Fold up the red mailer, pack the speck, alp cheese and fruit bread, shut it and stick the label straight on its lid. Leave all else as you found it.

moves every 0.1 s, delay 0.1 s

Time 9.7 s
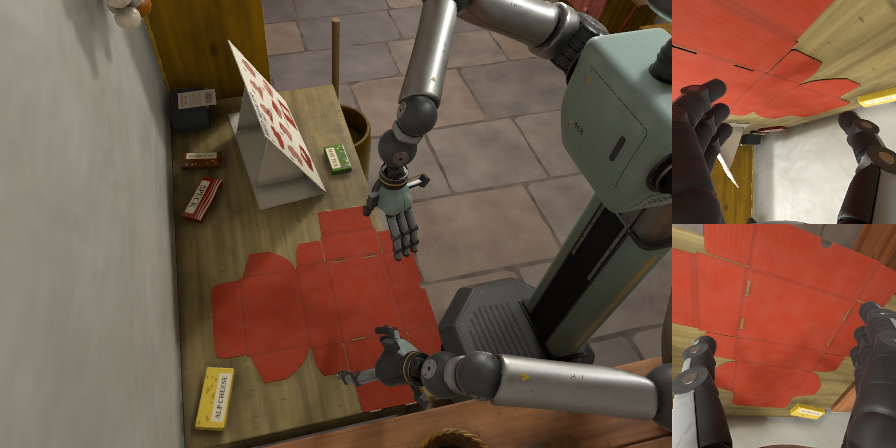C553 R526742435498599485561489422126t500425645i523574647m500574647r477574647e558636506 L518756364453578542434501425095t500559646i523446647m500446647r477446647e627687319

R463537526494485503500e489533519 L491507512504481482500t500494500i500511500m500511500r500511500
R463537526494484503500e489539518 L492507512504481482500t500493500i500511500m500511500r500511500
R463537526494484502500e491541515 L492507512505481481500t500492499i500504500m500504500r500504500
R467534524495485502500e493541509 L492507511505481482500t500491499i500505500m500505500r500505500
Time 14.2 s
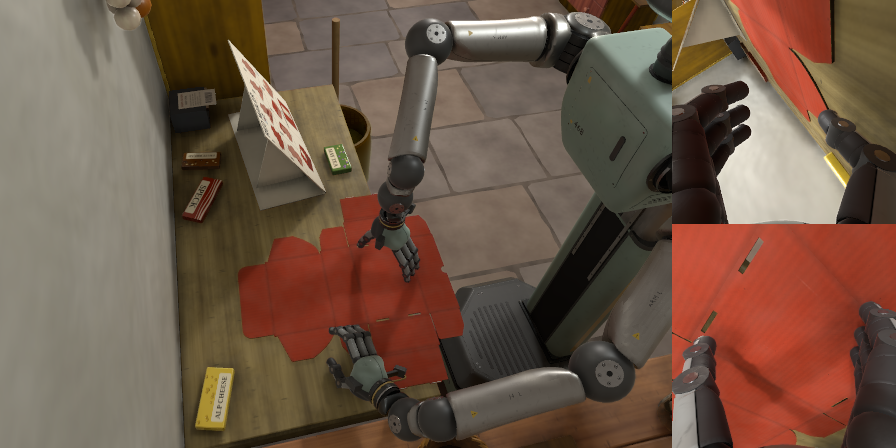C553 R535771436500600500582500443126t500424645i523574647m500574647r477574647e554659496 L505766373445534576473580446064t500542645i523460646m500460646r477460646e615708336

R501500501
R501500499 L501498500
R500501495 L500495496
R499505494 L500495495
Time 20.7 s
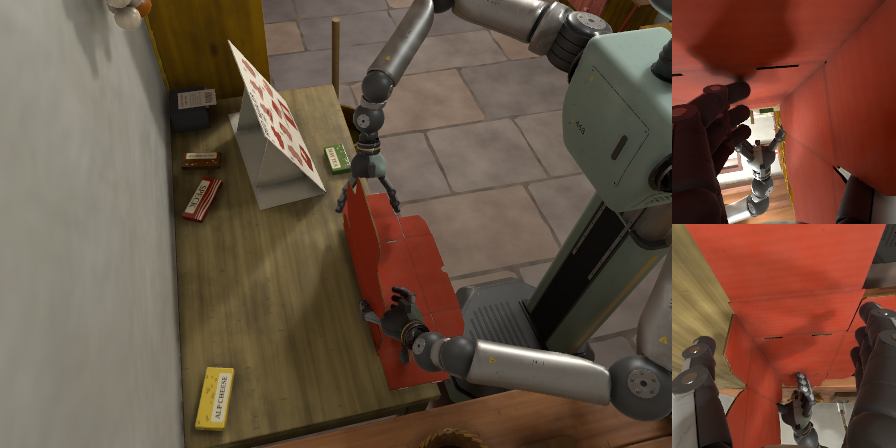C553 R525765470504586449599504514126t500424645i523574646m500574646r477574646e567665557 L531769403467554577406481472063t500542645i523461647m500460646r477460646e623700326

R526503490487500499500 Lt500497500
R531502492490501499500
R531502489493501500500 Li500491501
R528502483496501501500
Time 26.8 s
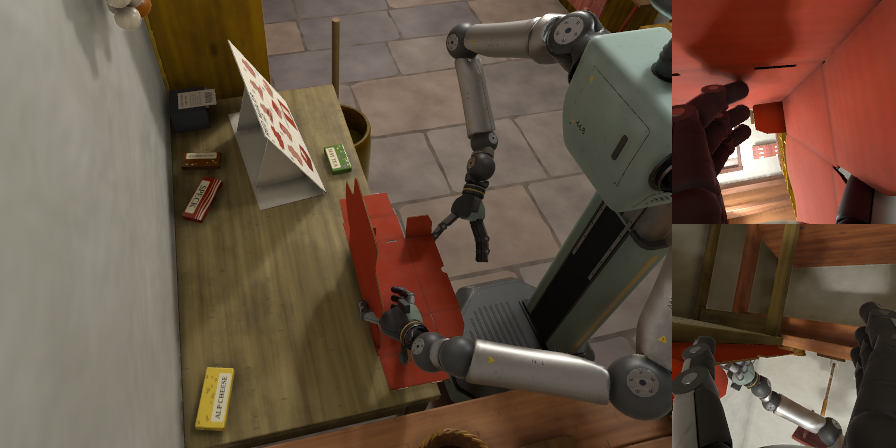C553 R584785453470551419595525481126t500425645i523574646m500574646r477574646e593706572 L530769403467554577406481472063t500542645i523460647m500460646r477460646e623700326

R488471497
R489467498 Lt500498499
R485468496t500498499
R481473496t500497498
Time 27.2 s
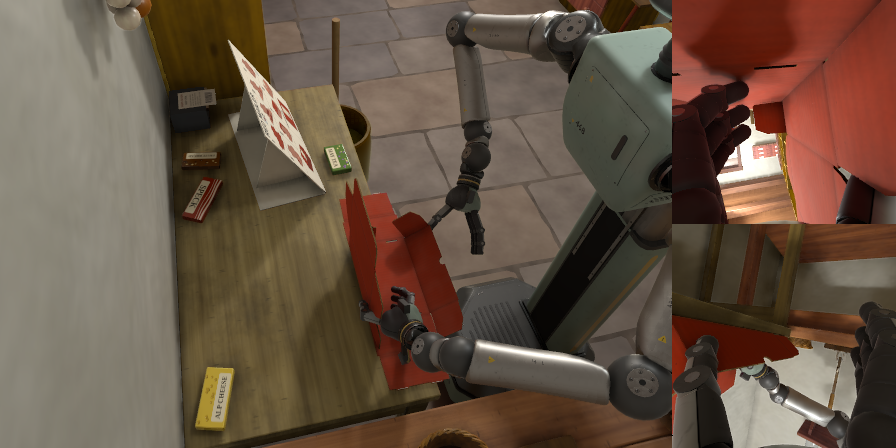C553 R578773452471552420595524481126t500428647i523574646m500574646r477574646e592699575 L530769403467554577406482472063t500541644i523460647m500460646r477460646e623700326

R477479495 Li500482501
R478486497500500502500t500493497e492489499
R492498509501503503500t500491496
R508510523503505505500t500490496
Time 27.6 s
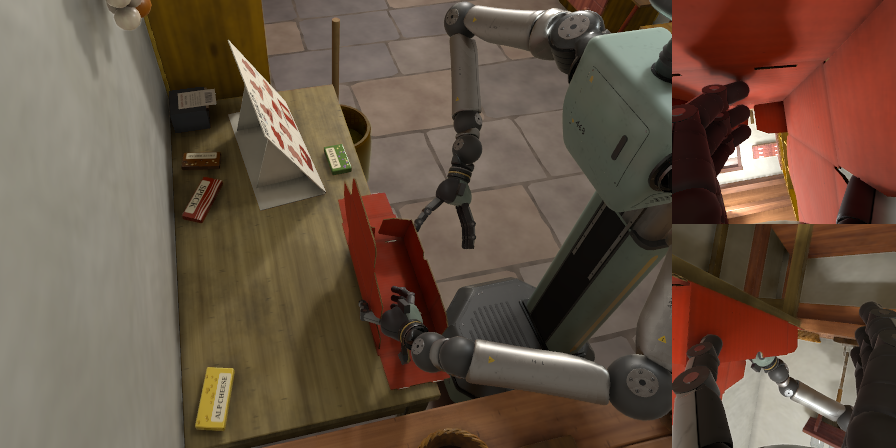C553 R573769453468552420594526479126t500428646i523574646m500574646r477574646e591694577 L530769403467554578406482472063t500542644i523460647m500460646r477460646e623700326

R513519530503506506500t500491496 Lt500498500
R510524528502507506500 Lt500498501
R503530521502507506500t500501500 Li500481500
R495534514502506506500t500503501 Lt500498501
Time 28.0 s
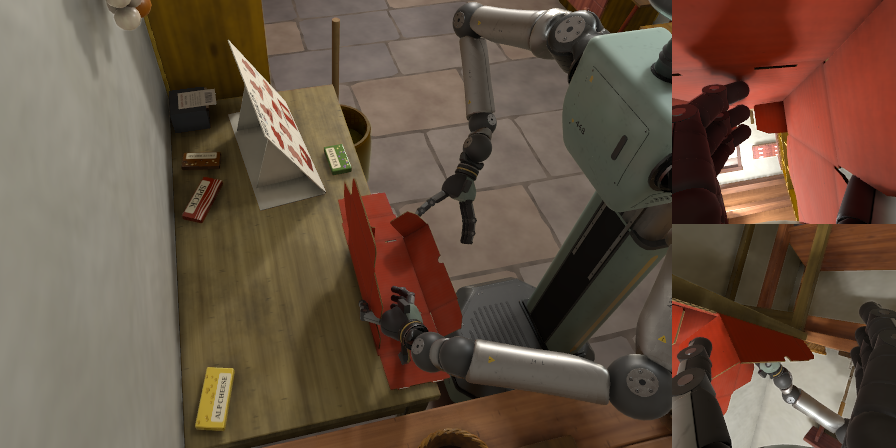C553 R576779464457551426589535472126t500421643i523574646m500574646r477574646e598699579 L530769403467554577406481472064t500542645i523461647m500460646r477460646e623700326

R491536511501506506500t500503502
R490533510501506505500e498524485
R494520506501504503500
R498506501
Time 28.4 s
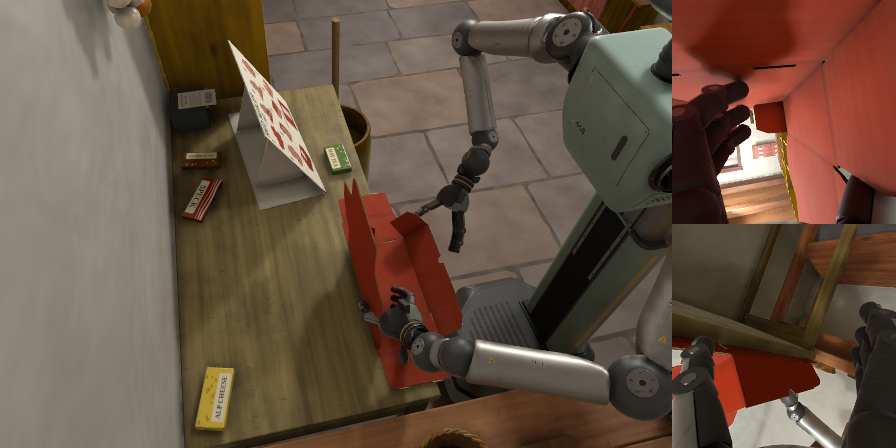C553 R572792468448549430584541466126t500423645i523574646m500574646r477574646e598708574 L530769403467554577406481472063t500542645i523460647m500460646r477460646e623700326

Rt500501500
hold
R498500500
R487500498
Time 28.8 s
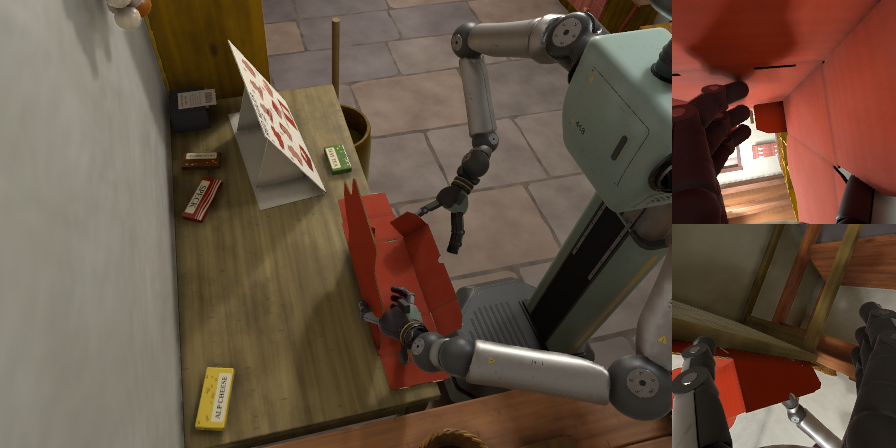C553 R571792468448549430584541466126t500425645i523574646m500574646r477574646e597708574 L530769403466554577406481472064t500542645i523460647m500460646r477460646e623700326

R474500496 L506516501
R468500494 L506516500
R470499495
R478489497
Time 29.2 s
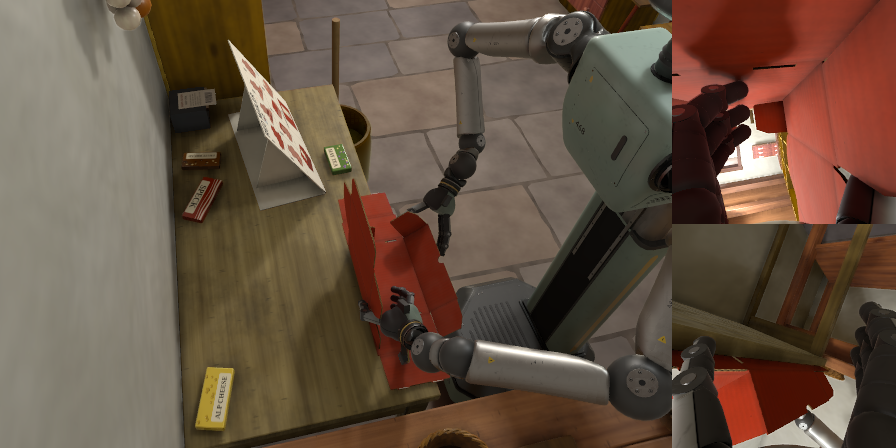C553 R558792466447549430584541466126t500424645i523574646m500574646r477574646e594707572 L530769403467554577406481472063t500542645i523459647m500460646r477460646e623700326

R487479499500499500500
R495473498e499483508 Li500482499
R499469494e498484506
R502471488
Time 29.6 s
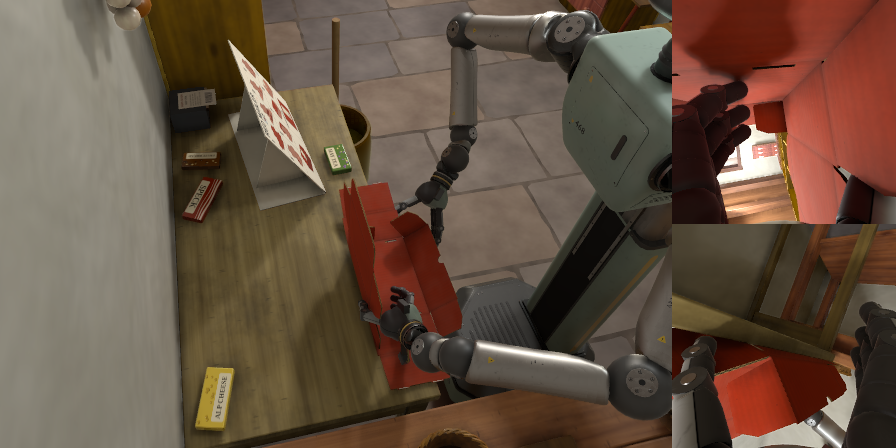C553 R556780465448549430585541466126t500425645i523574646m500574646r477574646e593700575 L530769403466554577406481472063t500542645i523459646m500460646r477460646e623700326

R500473484499500499500t500499500 Li500482500
R491478483495500497500
R481484484491500494500 Li500483500
R475488485489500492500
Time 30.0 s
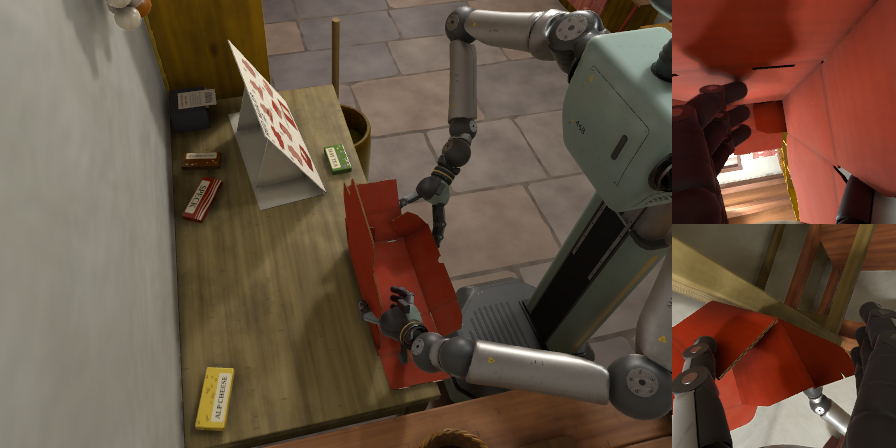C553 R553772458450546427586534463126t500424645i523574646m500574646r477574646e591697575 L530769403466554577406481472063t500542645i523459646m500460646r477460646e623700326

R474489487490500493500
R478486487499499496500t500499500 Lt500499499
R482482486509500500500r500499501
R487481486515501503500r500498501e480485489
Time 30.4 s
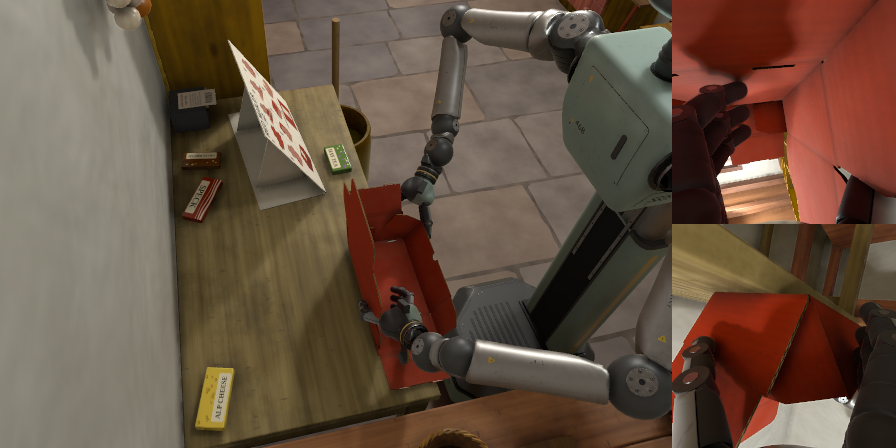C553 R543767454453548426588528462126t500423645i523574646m500574646r477578645e586694573 L530769403466554577406481472063t500542645i523459646m500460646r477460646e623700326

R491482486518501503500t500501500r500495502 Li500483501
R495486487519503501500r500493503 Lt500498500
R497489487519505498500r500492503 Lt500498501i500483501
R498492487518506496500t500501500r500491504 Li500483501
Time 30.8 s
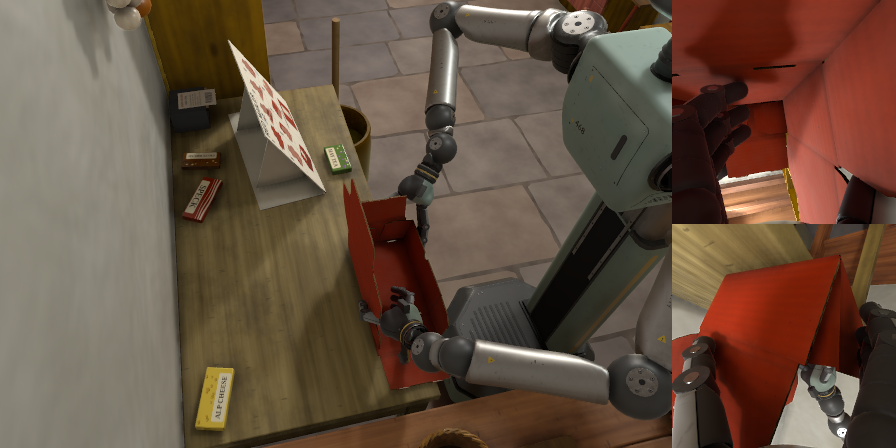C553 R541761449451565443587537468126t500424645i523574646m500574646r477579644e576688565 L530769403467554577406481472064t500542644i523460646m500460646r477460646e623700326

R498493487517507495500r500490504e459478448
R498495487517507494500r500490504e458475437
R497495487517507492500t500502500r500489504
R497496488517506491500r500488504
